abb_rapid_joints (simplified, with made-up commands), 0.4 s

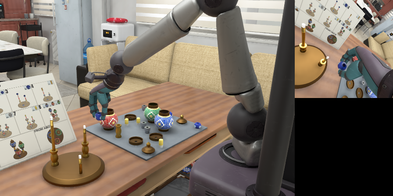R joints -43 20 -29 108 -16 21 39, 547 126 172, 0 0 -100, 99 -12 0, 26, tips 15 26 124, 23 67 126, 6 67 125, -10 43 56, -22 42 51. Torso joints 595. Base. Camera -220 772 566, 61 -73 -31, -76 -65 2
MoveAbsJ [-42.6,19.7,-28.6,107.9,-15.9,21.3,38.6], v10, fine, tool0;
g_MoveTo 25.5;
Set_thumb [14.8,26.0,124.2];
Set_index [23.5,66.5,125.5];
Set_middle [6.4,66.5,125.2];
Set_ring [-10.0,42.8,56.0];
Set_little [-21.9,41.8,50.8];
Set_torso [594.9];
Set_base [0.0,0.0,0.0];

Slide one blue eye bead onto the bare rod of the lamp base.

MoveAbsJ [-57.9,17.2,-29.5,106.4,-22.4,28.1,49.1], v300, fine, tool0;
g_MoveTo 11.0;
Set_thumb [15.8,36.3,122.0];
Set_index [22.9,61.2,123.6];
Set_middle [6.0,62.7,123.2];
Set_ring [-10.1,43.1,55.9];
Set_little [-21.5,41.8,50.7];
Set_base [0.0,0.2,0.0];
